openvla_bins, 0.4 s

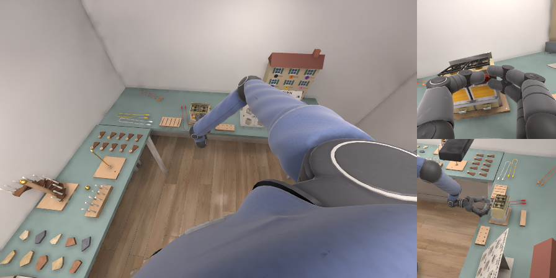R -23 -184 1162, 9 -80 60, 95 24 18, 3, tips 0 -14 159, 15 10 159, -15 14 160. Base. Camera 934, 0 -61 -80

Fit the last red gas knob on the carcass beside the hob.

128 127 128 128 128 128 4 128 126 129 128 128 128 128 130 129 128 128 128
